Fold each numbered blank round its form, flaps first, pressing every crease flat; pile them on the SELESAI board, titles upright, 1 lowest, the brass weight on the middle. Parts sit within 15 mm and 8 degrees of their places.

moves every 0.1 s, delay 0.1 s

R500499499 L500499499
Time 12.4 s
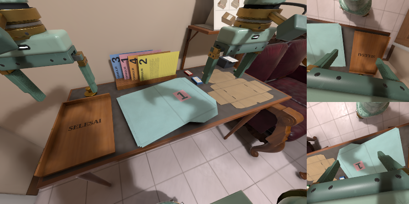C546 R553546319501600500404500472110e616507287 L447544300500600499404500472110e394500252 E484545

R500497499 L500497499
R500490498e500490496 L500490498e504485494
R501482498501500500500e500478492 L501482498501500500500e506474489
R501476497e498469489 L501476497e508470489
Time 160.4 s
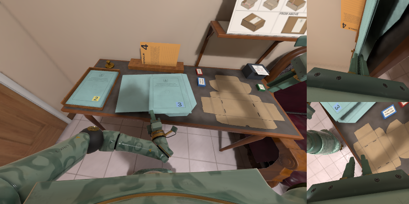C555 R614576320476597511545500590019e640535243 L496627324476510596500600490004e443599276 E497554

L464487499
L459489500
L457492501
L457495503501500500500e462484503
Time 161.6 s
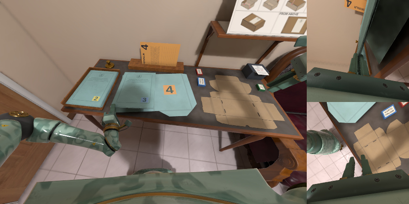C555 R614576320476597511545500590019e640535243 L442621330480510598499599490004e396575279 E497554

L457499511500501500500e471480483
L458499510500501499500e471484477
L458498510501501499500e473488473
L458498511501502500500e475489471
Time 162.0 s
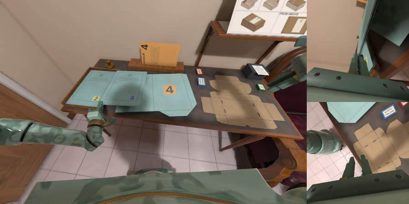C555 R614576320476597511545500590019e640535243 L423621335483510598500599490004e384566272 E497554

L458499510e479489474
L458499509500501500500e482490475
L458499510500502500500
L457499510
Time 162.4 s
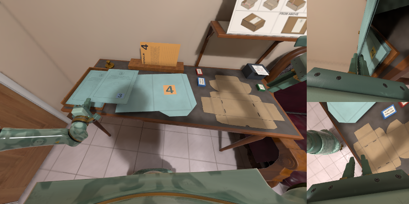C555 R614576320476597511545500590019e640535243 L404621339486511598499599489004e374560261 E497554

L457499510501501499500e491492485
L458500509500501500500
L458501509500501500500
L457502509
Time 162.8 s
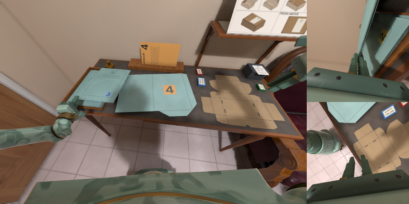C555 R614576320476597511545500590019e640535243 L385621344489511599498599489004e370556254 E497554

L458504507500500500500
L463504506499500500500
L470504505
L478503503
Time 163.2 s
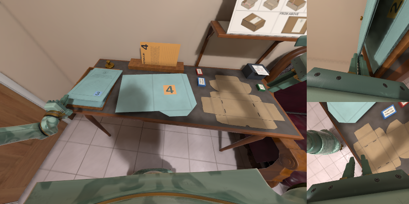C555 R614576320476597511545500590019e640535243 L368623347490512599498599488004e370556253 E497554

L484502502500499500500
L492500501
L498499500
hold
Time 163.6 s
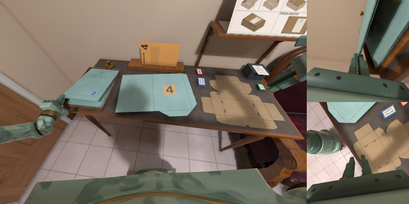C555 R614576320477597511545500590019e640535243 L362624348489512599498599487004e370557254 E497554

hold
L496504499501499499500
L493509498
L495509500
L497507501500500500515
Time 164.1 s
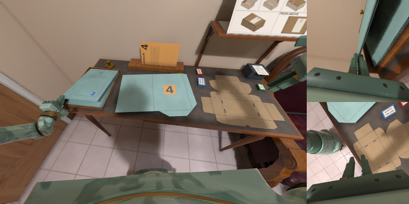C555 R614576320476597511545500590019e640535243 L361626348488512599499599488004e371558255 E497554

L499504501
hold
hold
L500499499500499500520
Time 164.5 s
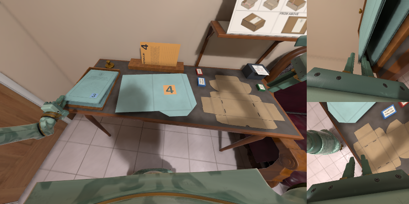C555 R614576320476597511545500590019e640535243 L360628348489512599498599488019e372560256 E497554

hold
L499499500500500500519
hold
L500500500499500500500
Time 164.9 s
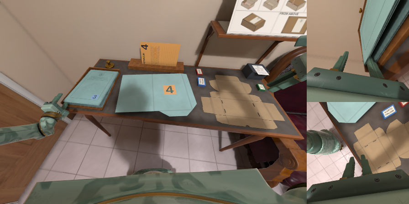C555 R614576320476597511545500590019e640535243 L360628348488512599499599488058e372560256 E497554

L501500501494500501500
L500501502488500502500
L501501503485500502500e493486492
L501501502485500502500
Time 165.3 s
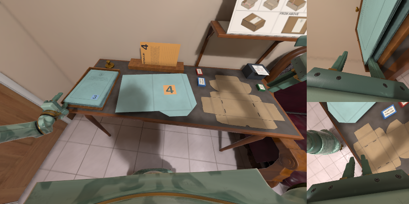C555 R614576320477597511545500590019e640535243 L360628349487521597497598479058e371557255 E497554

L501500502485501502500
L501500501486501501500
L500500495492500501500
L498500487497500501500
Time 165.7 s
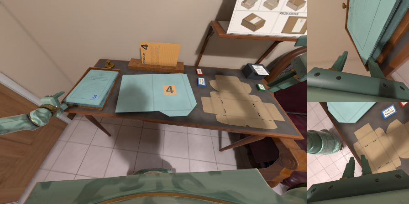C555 R614576320477597511545500590019e640535243 L360629349487542590495590457058e369551253 E497554

L497499482
L497497481
L499498488
L500499496
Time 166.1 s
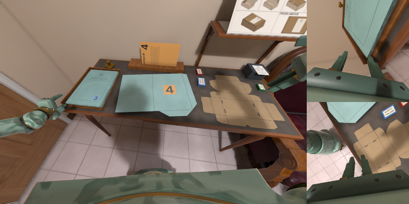C555 R614576320476597511545500590019e640535243 L359629343486544589494589455058e367549248 E497554

hold
hold
L500477500
L504458500500499498503
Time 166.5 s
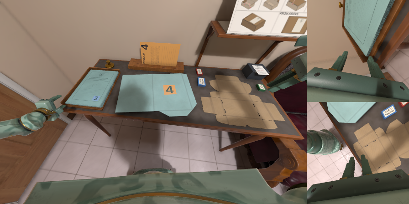C555 R614576320476597511545500590019e640535243 L359629342487544589494589455058e366549247 E497554

L523467501498496492500
L543486503495493487500
L552496504494492485500
L553498503493491485504
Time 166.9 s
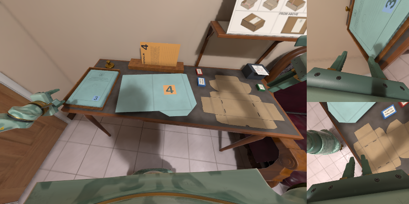C555 R614576320477597511545500590019e640535243 L369616343486549586507587452061e364543241 E497554

L552497501493491484500
L552496501493491484500
L552497502493491484500
L553497503494491484504
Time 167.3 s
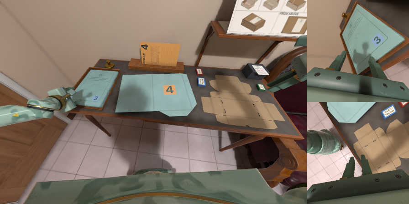C555 R614576320477597511545500590019e640535243 L392615344488560579534577446065e366541250 E497554

L553496503494491484500
L552496502493491484500
L553496502493491484500
L553496502494491485504e521496534
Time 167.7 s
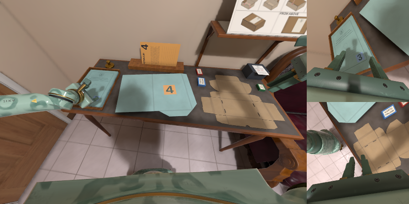C555 R614576320477597511545500590019e640535243 L415613345493570571559561447069e372541264 E497554

L553496502494491485500
L553495503493492484500
L553495503493492484500
L553495502494491484505
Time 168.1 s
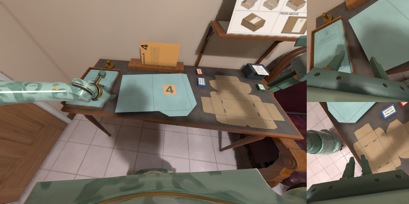C555 R614576320477597511545500590019e640535243 L439612347501577564578539451073e382540278 E497554

L554495502494491484500
L553495502494491485500
L553494502494491485500
L550495502494492485500
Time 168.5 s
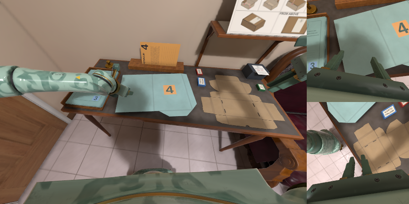C555 R614576320477597511545500590019e640535243 L463610349511581558591515461078e394541290 E497554

L531496501496496490500
L509498500499499497503
L499499500
hold
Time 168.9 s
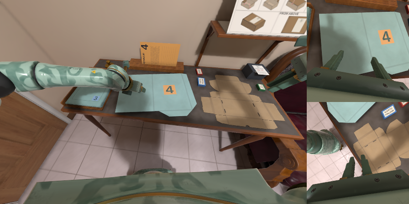C555 R614576320476597511545500590019e640535243 L477608349518582554595500468081e402542295 E497554

hold
hold
hold
hold
hold
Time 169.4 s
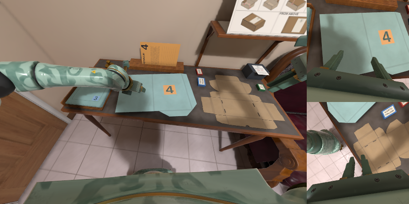C555 R614576320476597511545500590019e640535243 L477608349518582554595500468081e402542295 E497554

hold
B503501502
B506502505
B509503508
B512505511
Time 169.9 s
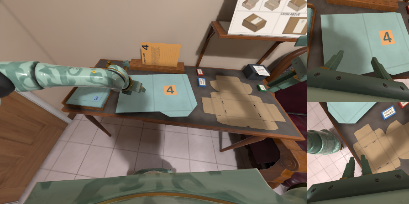C555 R614576320476596512545500590019e639535243 L477608350518582554595500468081e402542295 E497554

B515506513
B517506515
B519507517
B521508519
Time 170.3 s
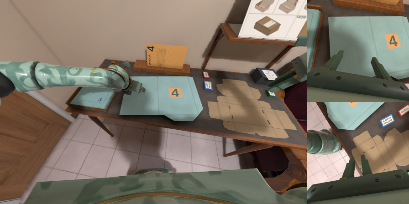C555 R614576320476597511545500590019e640535243 L477608349518582554595500468081e402542295 E497554

B523509520
B524510522
B526510523
B527510524
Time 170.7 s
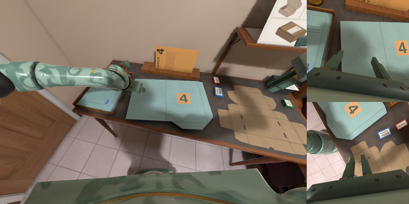C555 R614576320476597511545500590019e640535243 L477608349518582554595500468081e402542295 E497554

B527511524
B527511524
B527510524
B526510524
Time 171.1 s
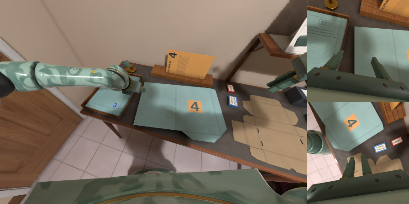C555 R614576320476597511545500590019e640535243 L477608349518582554595500468081e402542295 E497554

B526510523
B525510521
B523509520
B521508519
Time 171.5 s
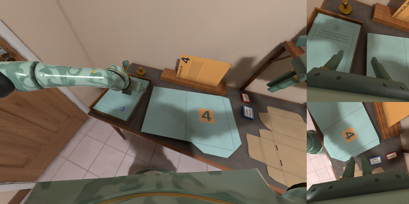C555 R614576320476597511545500590019e640535243 L477608349518582554595500468081e402542295 E497554

B519507517
B517507515
B515506513
B512504511
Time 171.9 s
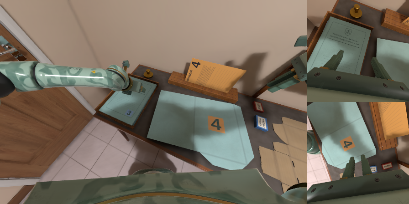C555 R614576320476597511545500590019e640535243 L477608349518582554595500468081e402542295 E497554

B509503508
B506502505
B503501503
hold
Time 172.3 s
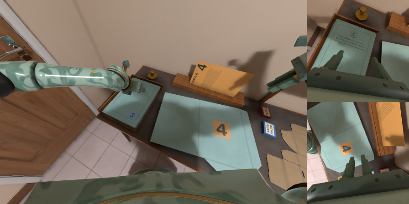C555 R614576320477597511545500590019e640535243 L477608349518582554595500468081e402542295 E497554

hold
hold
hold
R501500503
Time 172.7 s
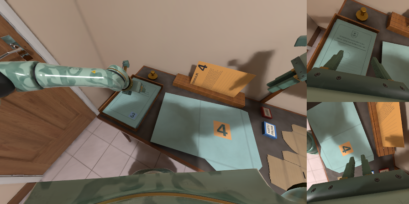C555 R614576320476597511545500590019e640535243 L477608349518582554595500468081e402542295 E497554

R505504518
R509509535
R511512544
R512512545500499499500
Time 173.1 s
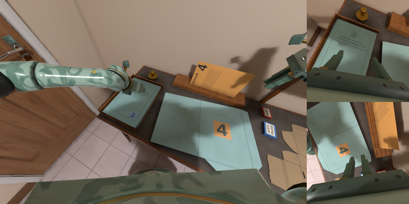C555 R617578328476596511545501590019e638539251 L477608350518582554595500468081e402542295 E497554

R512511544501499499500
R511510541
R507507525
hold
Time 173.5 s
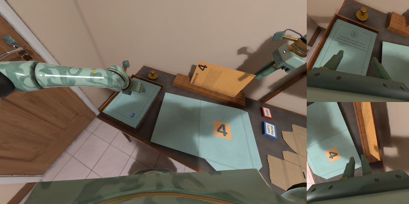C555 R622583347476596511543501590019e631544270 L477608349518582554595500468081e402542295 E497554

hold
hold
hold
hold
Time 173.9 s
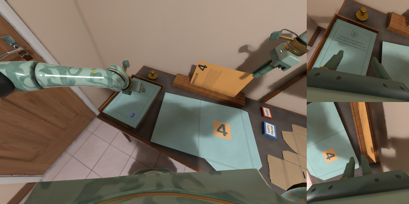C555 R622584349477597511544500590019e630545272 L477608350518582554595500468081e402542295 E497554

R500499499
R501498498
hold
hold
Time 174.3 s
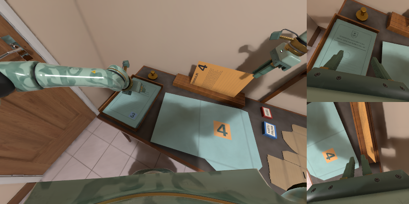C555 R622584349477597512544500590019e630545272 L477608349518582554595500468081e402542295 E497554

hold
R508504520500501500500
R516509537499502501500
R512512530
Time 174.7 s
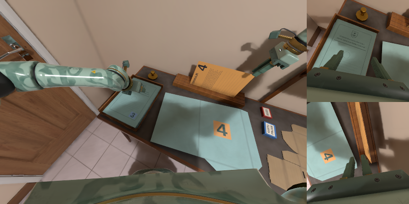C555 R625585355476596512545500590019e628545276 L477608350518582554595500468081e402542295 E497554

R505512513
R503513502
R501516499
R500515500
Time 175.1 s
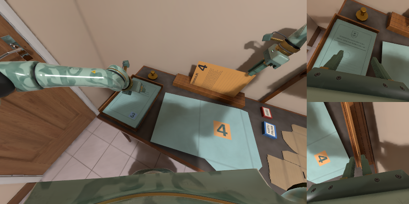C555 R627591360476596511545501589019e621545285 L477608350518582554595500468081e402542295 E497554

R500511500
hold
R500501499
hold
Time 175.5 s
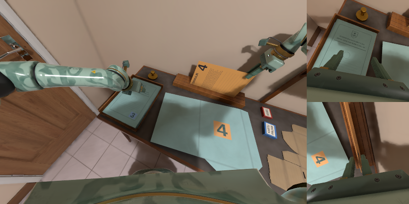C555 R627595360476597511545501589019e621547285 L477608349518582554595500468081e402542295 E497554

R500499500500500500481
hold
hold
hold
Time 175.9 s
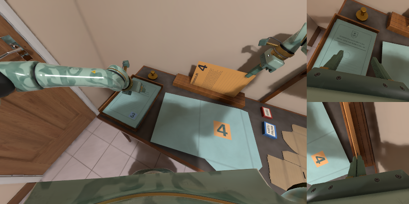C555 R627595360476597511545501589000e621547285 L477608349518582554595500468081e402542295 E497554

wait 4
R500499499
hold
hold
R500498498
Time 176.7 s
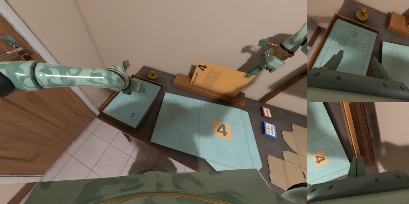C555 R627595360476597511544501590000e621547284 L477608349518582554595500468081e402542295 E497554

R499493498
R498477498
R492463499501501503500
R475466498505501510500
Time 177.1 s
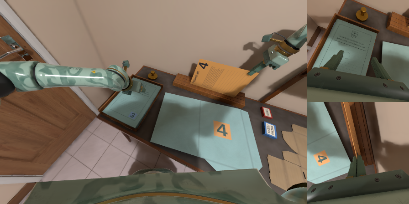C555 R627588360476596511545501589000e622545284 L477608349518582554595500468081e402542295 E497554

R458475498509501516500
R452480497510501519500
R451480497510500521500
R452477495510500521500
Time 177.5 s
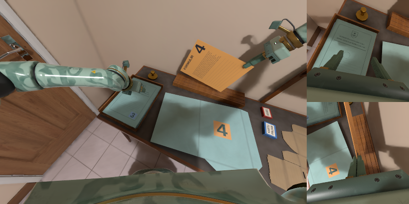C555 R609577359455586523546500589000e626547277 L477608349518582554595500468081e402542295 E497554

R453474492511500521500
R454472490511500522500
R455472489511499522500e505518482
R457472486511499521500e504519481
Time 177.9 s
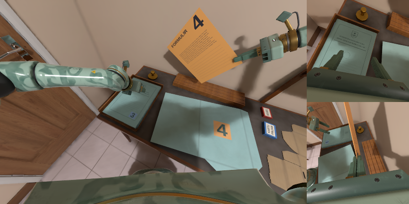C555 R589566356431563535546501589000e631553268 L477608349518582554595500468081e402542295 E497554

R458473483510500520500
R459473480510500520500
R462475480510500519500
R477484488506500513500
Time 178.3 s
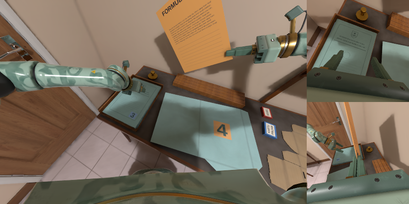C555 R570555348416534543546501589000e632561260 L477608349518582554595500468081e402542295 E497554

R493494496
hold
hold
hold
